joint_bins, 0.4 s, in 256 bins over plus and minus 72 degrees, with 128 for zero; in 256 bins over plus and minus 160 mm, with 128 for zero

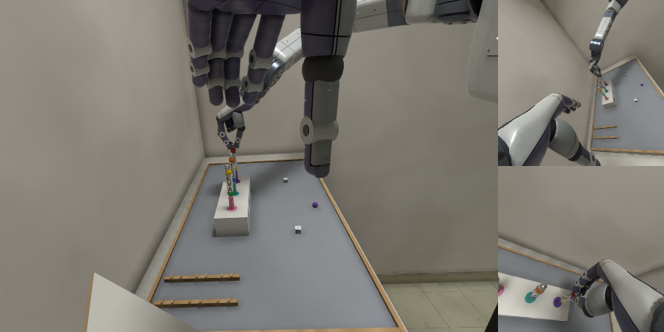R joints 93 64 -114 109 45 -58 83, 560 -337 189, 0 1 -100, 95 -32 -1, 3, tips 15 36 124, 24 53 126, 7 56 125, -10 43 56, -22 42 51. L joints 42 49 -24 120 88 -75 -15, 478 150 364, 11 -23 -97, -40 88 -26, 96, tips 15 12 123, 21 -106 124, 4 -106 125, -13 -107 122, -28 -104 102. Torso joints 851. Base. Camera 493 349 408, 3 -92 -39, -100 -1 -7

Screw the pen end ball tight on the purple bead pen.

122 104 138 111 147 74 197 0 129 131 127 128 127 128 127 127 127 128 128 128 128 128 128 128 128 128 128 128 128 128 255 128 128 128 128 128 128 128 128 128 128 128 128 128 128 128 128 128 128 128
